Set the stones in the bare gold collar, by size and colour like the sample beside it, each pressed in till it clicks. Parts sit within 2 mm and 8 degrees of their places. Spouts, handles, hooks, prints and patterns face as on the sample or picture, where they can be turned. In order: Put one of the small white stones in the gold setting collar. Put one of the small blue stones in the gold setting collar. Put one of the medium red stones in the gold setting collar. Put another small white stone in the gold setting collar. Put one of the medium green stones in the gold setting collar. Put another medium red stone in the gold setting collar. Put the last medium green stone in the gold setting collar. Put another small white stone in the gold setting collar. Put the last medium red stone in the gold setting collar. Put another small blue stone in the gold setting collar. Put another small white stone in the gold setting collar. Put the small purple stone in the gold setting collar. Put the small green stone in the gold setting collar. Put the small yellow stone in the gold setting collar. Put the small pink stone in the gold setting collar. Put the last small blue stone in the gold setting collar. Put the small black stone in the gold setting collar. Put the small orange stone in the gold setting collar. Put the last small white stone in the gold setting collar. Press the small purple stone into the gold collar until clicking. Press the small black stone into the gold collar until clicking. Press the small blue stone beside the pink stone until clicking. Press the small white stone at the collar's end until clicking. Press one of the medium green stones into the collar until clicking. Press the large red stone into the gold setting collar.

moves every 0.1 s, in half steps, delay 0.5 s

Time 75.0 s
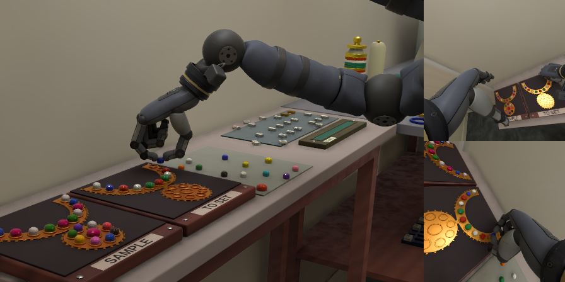C514 R483580524500600500400500497001t518534606i519557608m506543568r490541560l479540555e583552540 L483497473500600500594500467096t515512623i521394624m504394625r487393622l472396602e517485393

R502514499t500505498
R500514500t500506497i501494497m500501499r500500499l500501499
Rt501507497i501493497
Ri501492496
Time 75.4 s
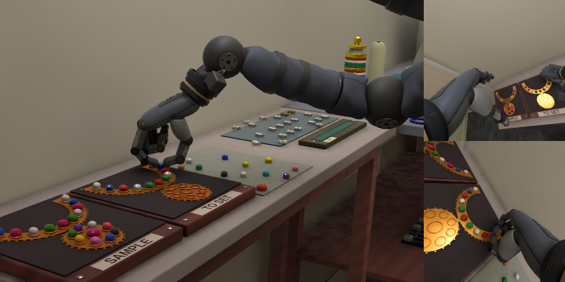C514 R483582525500600500400500497001t517534606i519556608m506544566r490542558l478541553e584553540 L483497473500600500594500467096t515512623i521394624m504394625r487393622l472396602e517485393

Rt501509496i502491496r499501499
Rt501507497i501493497r500501499
R500510500t500502499i500498499r500500499
R499506498t500499500i500501500r500499501
